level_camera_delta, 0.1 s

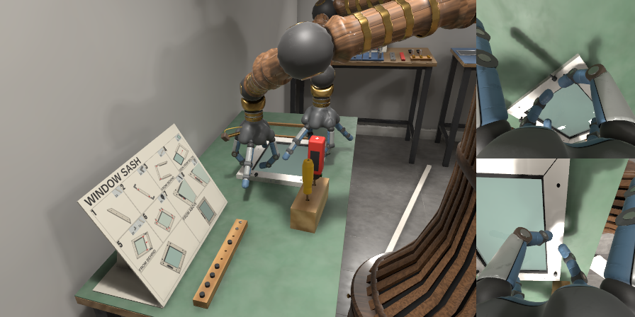R 264 603 1186, 0 100 0, 45 0 -89, 24, tips 0 -22 179, 146 0 158, 0 22 179, -146 0 157. L 26 600 1085, 0 100 0, -96 0 27, 22, tips 0 20 163, 144 0 159, 0 -21 163, -146 0 158. Base. Camera 653, -3 46 89, 100 6 0

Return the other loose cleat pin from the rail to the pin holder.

R500500500t500500500i499500500m500500500r500500500 L500500500500500500501t500500500i502500498m500500500r499500500 B500500500
